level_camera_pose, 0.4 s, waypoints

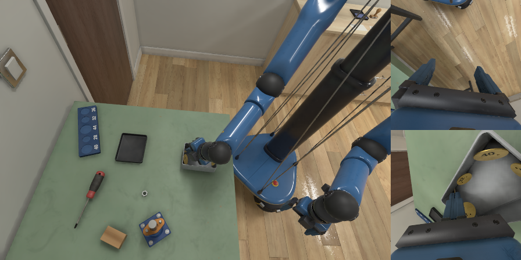R 60 776 382, -36 83 43, 53 56 -64, 0. L 434 739 116, 0 100 0, 68 0 -73, 94. Base. Camera 813, 9 85 53, 99 -10 0
R515694346464583543553556436000 L608685279500600500568500427094 B500500500

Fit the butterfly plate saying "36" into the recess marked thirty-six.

R515683345464583542552555435000
